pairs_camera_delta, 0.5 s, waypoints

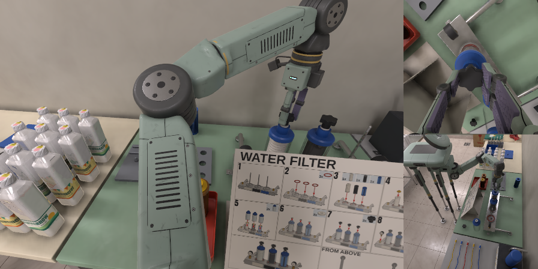R 243 -55 537, 0 79 61, 70 -44 56, 36. Base. Camera 545, 0 -79 -61

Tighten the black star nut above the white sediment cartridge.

position x=+0 y=+0 z=+0 rotation rx=+0.0 ry=+54.7 rz=+41.8 grip=-10 | base forward=+0 left=+0 turn_left=+0.0
